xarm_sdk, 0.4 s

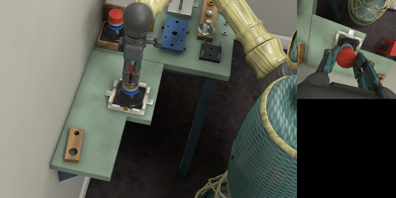R 574 -133 145, 1 0 -100, -4 100 0, 51. Camera 439 853 1273, 4 -62 -79, -98 -18 9
arm.set_servo_cartesian([573.8, -133.0, 145.1, 179.9, 0.4, -177.7])
arm.set_gripper_position(385)

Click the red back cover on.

arm.set_servo_cartesian([574.9, -133.3, 137.1, 179.9, 0.4, -178.2])
arm.set_gripper_position(319)
